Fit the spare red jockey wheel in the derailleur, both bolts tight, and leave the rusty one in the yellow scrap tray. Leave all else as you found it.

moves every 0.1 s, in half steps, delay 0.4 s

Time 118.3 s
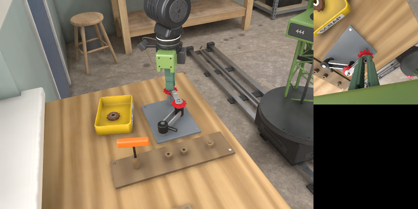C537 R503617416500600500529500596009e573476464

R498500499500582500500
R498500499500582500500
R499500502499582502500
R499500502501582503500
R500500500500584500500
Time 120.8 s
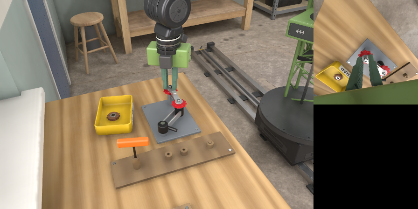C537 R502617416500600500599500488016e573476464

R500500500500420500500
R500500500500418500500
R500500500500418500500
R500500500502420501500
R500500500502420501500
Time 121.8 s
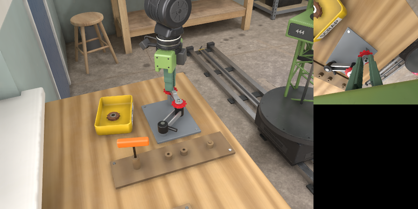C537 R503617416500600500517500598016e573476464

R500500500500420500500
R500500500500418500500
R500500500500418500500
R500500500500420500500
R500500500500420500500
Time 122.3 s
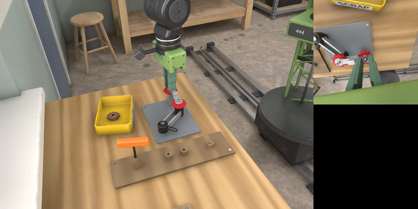C537 R502617416500600500445500584016e573476464

R500502500501420498500
R500500500500420500500
R500498500500420500500
R500500500500420500500
R500502500500420500500
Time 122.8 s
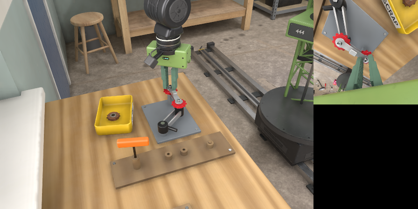C537 R502617416500600500404500530016e573476464

R500500500500420500500
R500498500500420500500
R500500500500418500500
R500500500500418500500
R500500500500424500500
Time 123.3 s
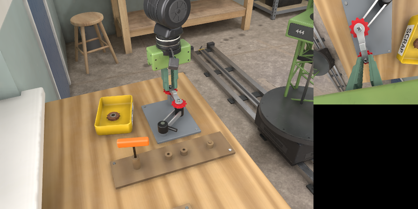C537 R502617416500600500414500450016e573476464

R500500500500432500500
R500500500500450500500
R500500500500476500500
hold
hold
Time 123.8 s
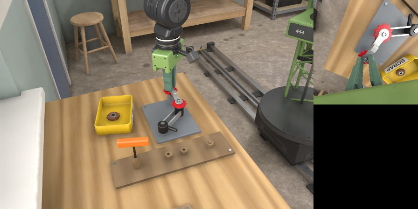C537 R502617416500600500463500407016e573476464

hold
hold
R499500497500500500484
hold
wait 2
R498500499500504500500
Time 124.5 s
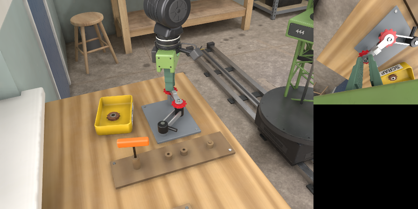C537 R502617416500600500479500402016e573476464

R498500499500526500500
R499500497500552500500
R499500497499570502500
R499500497499578502500
R499500497500580500500
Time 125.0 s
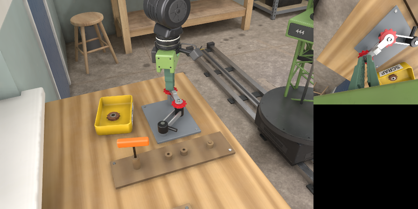C537 R502617416500600500478500402009e573476464

R499500497500582500500
R499500497499582502500
R499500497499582502500
R499500497500582500500
R499500497500582500500
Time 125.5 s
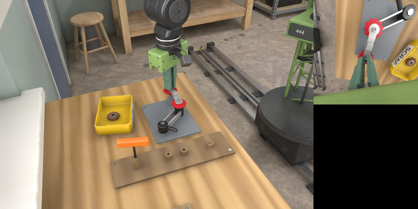C537 R502617416500600501421501439009e573476464

R499500497499582502500
R499500497499582502500
R499500497498580499500
R499500497498580499500
R499500497499582502500
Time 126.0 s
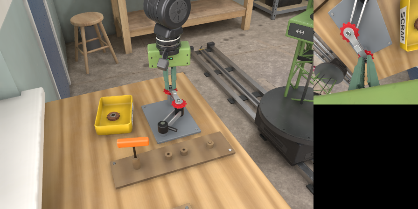C537 R503617416500600501400500503009e573476463

R499500497499582502500
R499500497499582502500
R498500499500582500500
R498500499500582500500
R498500499499582502500
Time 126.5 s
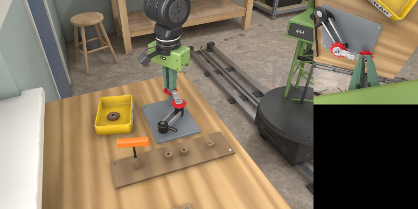C537 R503617416500600501429500571009e573476464

R498500499499582502500
R498500499500582500500
R498500499500582500500
R498500499499582502500
R498500499499580502500
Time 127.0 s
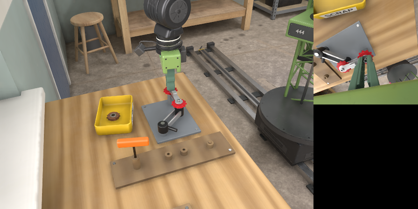C537 R503617416500600500505500600008e573476463

R498500499500580500500
R498500499500582500500
R498500499499582502500
R498500499499580502500
R498500499500580500500
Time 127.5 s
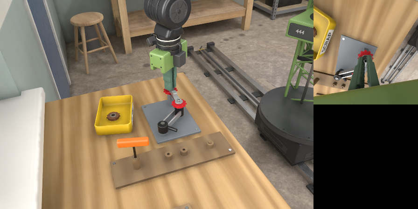C537 R503617416500600500573500569008e573476463

R498500499500582500500
R498500499499582502500
R498500499499580502500
R498500499500574500500
R498500499500566500500
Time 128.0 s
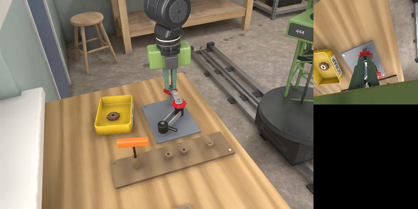C537 R503617416500600500600500500008e573476463

R498500499500542500500
R498500499500516500500
hold
hold
R498500499499500502510
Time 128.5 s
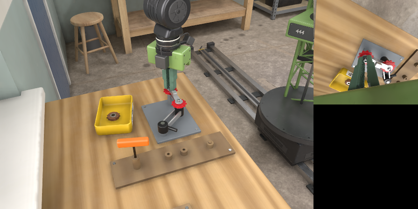C537 R502618416500600500580500441008e573476464

R498500499499500502507
hold
hold
R500500500500490500500
R500500500500466500500
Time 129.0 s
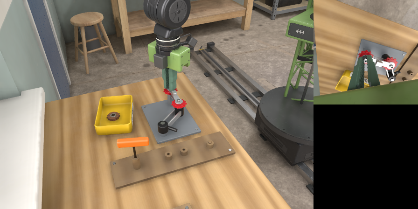C537 R502617416500600500576500434014e573476464

R500500500500442500500
R502500501500428500500
R502500501500422500500
R500500500500420500500
R500500500501420498500
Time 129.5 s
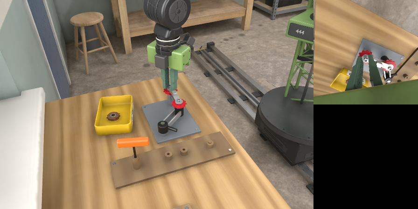C537 R502617416500600500589500454016e573476464

R500500500501420498500
R500500500500418500500
R500500500500418500500
R500500500500420500500
R498500499500420500500
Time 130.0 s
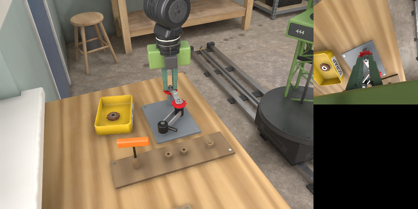C537 R502617416500600500596500527016e573476464

R500500500500420500500
R500500500500420500500
R500500500500420500500
R500500500500420500500
R500500500500420500500
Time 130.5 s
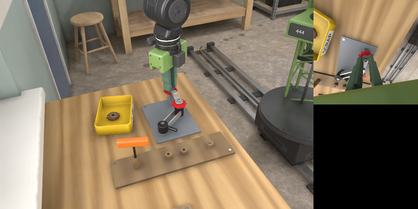C537 R502617416500600500551500586016e573476463

R500500500500418500500
R500500500500418500500
R500500500500420500500
R500500500500420500500
R500500500500420500500
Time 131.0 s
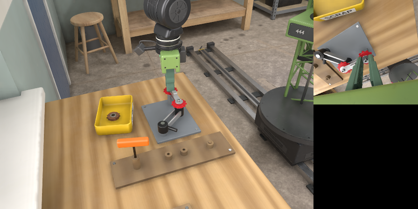C537 R502617416500600500486500599016e573476464

R500500500500420500500
R500500500500420500500
R500500500500420500500
R500500500500420500500
R500500500502420501500
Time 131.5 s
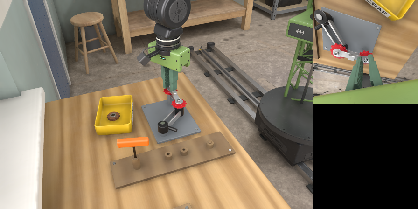C537 R502617416500600500421500562016e573476464

R500500500502420501500
R501500498501418498500
R500500500501418498500
R500500500500420500500
R500500500500420500500
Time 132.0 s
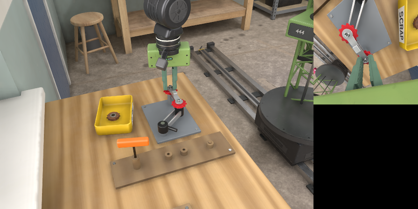C537 R502617416499600500401499484016e573476463

R500500500500420500500
R500500500500422500500
R500500500500428500500
R500502500500440500500
R500500500500466500500
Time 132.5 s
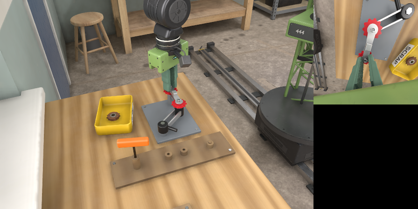C537 R502617416500600501434500425016e573476463

R500500500500488500500
hold
hold
hold
R499500502500502500484
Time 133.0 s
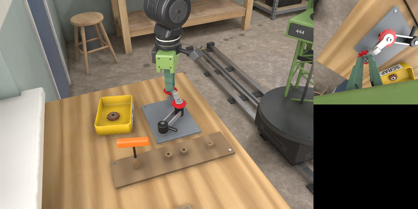C537 R502617416500600500479500402016e573476463

hold
R500500500500500500500
hold
R500498500500504500500
R500498500500526500500
R500498500500550500500
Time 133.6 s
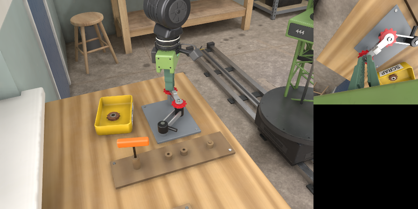C537 R502618416500600500479500402009e573476464

R501498498500568500500
R501498498500578500500
R501498498500580500500
R501498498499580502500
R499498497499580502500
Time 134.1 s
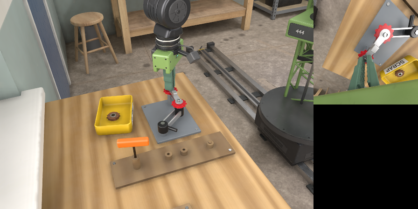C537 R502618416500600501455501411008e573476464

R499498497498580499500
R499498497498582499500
R499498497499582502500
R499498497499580502500
R499498497500580500500
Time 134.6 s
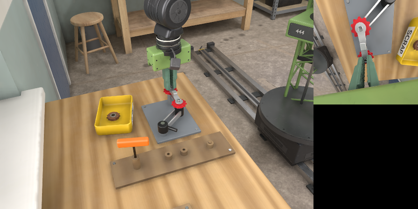C537 R502618416500600501404500473008e573476464

R499498497500580500500
R497498496499580502500
R497498496499582502500
R496498498499582502500
R496498498499580502500
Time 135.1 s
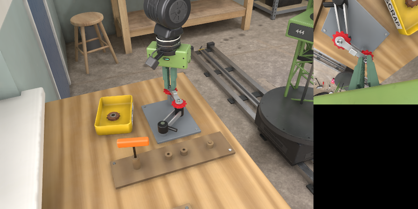C537 R503618416500600501408500540008e573476464

R496498498499580502500
R496498498499580502500
R496498498499580502500
R496498498499582502500
R496498498499582502500
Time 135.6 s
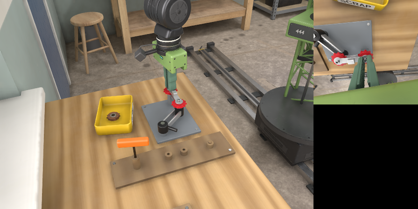C537 R503618416500600501461499592008e573476463

R496498500499580502500
R497498501499580502500
R497498501499582502500
R497498501500582500500
R497498501500580500500
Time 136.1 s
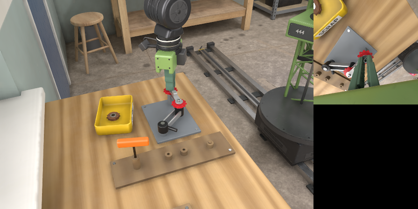C537 R503618416500600501535499594008e573476463

R497498501500580500500
R497498501502580501500
R497498501501582503500
R497498501499582502500
R499498502500580500500
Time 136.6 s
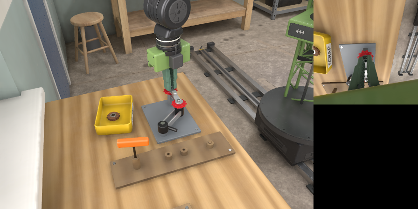C537 R503618416500600500590500544008e573476463

R499498502500580500500
R499498502500574500500
R499498502500566500500
R499498502502542501500
R499498502502516501500
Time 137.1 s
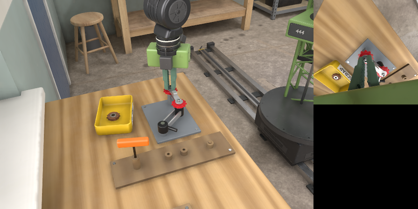C537 R502618416500600500593500463008e573476464

R500498500500504500500
hold
R499498502500500500510
R499498502500498500507
hold
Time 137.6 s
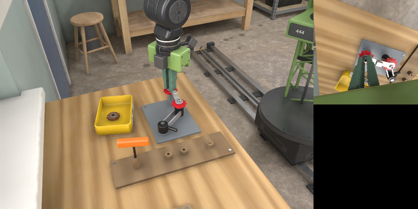C537 R502618416500600500576500435008e573476463

R500500500500500500500
R501502498500498500500
R500500500500478500500
R500500500500454500500
R500500500500436500500
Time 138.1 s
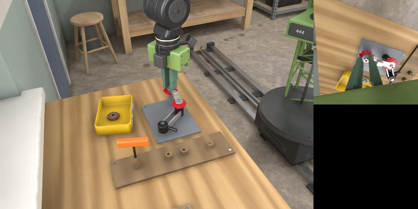C537 R502617416500600500576500435016e573476464

R500500500500424500500
R500500500500420500500
R500500500500420500500
R500500500500420500500
R500500500500420500500
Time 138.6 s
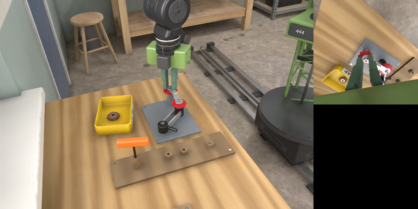C537 R502617416500600500594500467016e573476464

R500500500500420500500
R500500500500418500500
R500500500500418500500
R500500500500420500500
R502500501500420500500
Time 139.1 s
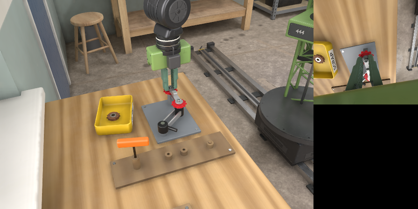C537 R502617416500600500591500541016e573476464

R500500500501420498500
R500500500501420498500
R500502500500420500500
R500500500500420500500
R500500500500420500500
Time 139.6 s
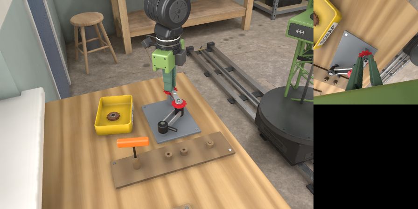C537 R502617416500600500537500593016e573476464

R500500500500420500500
R500500500500420500500
R500500500500418500500
R500500500500418500500
R500500500500420500500
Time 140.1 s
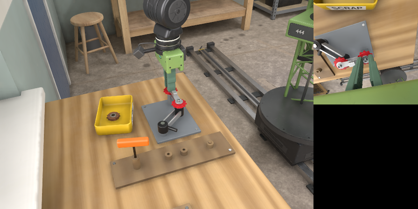C537 R502617416500600500457500590016e573476464

R500500500500420500500
R500500500500420500500
R500500500500420500500
R500500500500420500500
R500500500500420500500
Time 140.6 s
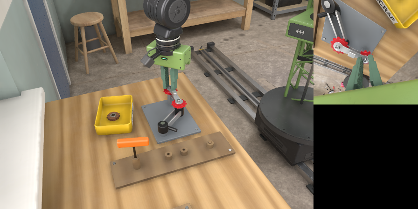C537 R502617416500600500409500543016e573476464

R500500500500420500500
R500500500500420500500
R500500500500418500500
R500500500500418500500
R500500500500420500500
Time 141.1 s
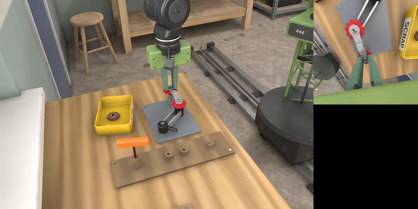C537 R502617416500600500405500469016e573476464

R500500500500424500500
R500500500500432500500
R500500500500452500500
hold
hold
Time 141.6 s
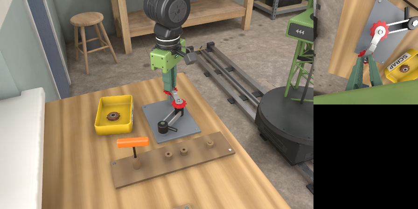C537 R502617416500600500452500412016e573476464

hold
R501500498500500500500
R501500498500500500484
hold
hold
hold
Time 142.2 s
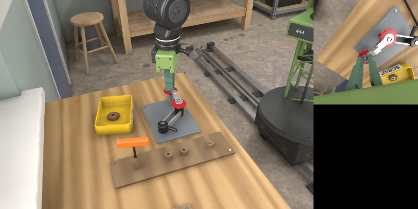C537 R502617416500600500479500402016e573476464

R500498500500504500500
R500498500500526500500
R500498500500550500500
R500498500500568500500
R500498500500578500500
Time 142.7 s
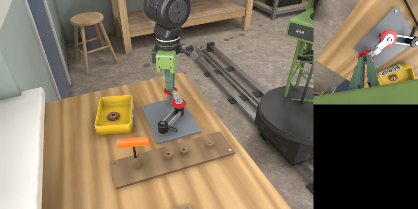C537 R502618416500600500478500402008e573476464

R500498500500580500500
R500498500500580500500
R500498500500580500500
R498498499500580500500
R498498499500580500500
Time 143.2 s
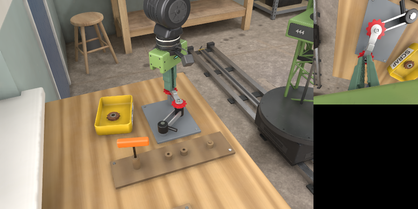C537 R503618416500600500425500434008e573476464

R498498499502580501500
R498498499501582503500
R499498497499582502500
R499498497499580502500
R498498499500580500500
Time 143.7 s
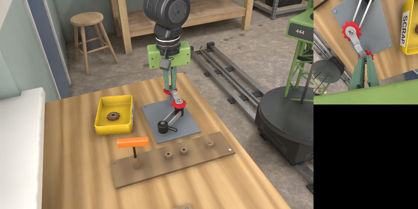C537 R503618416500600500400501496008e573476464

R498498499500580500500
R498498499499580502500
R498498499499580502500
R498498499500580500500
R498498499500580500500
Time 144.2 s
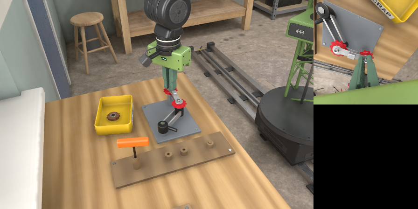C537 R503618416500600501430500571008e573476463

R498498499499580502500
R498498499499580502500
R498498499499580502500
R498498499500582500500
R498498499500582500500
